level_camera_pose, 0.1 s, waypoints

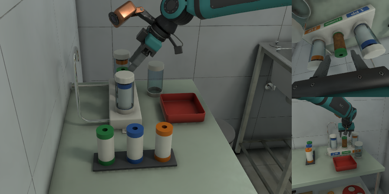R -33 374 865, -60 80 0, 0 0 -100, 59. Camera 536, 1 50 87, 100 -3 0
R492594466440580500500500400059

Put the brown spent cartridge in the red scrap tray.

R483605466
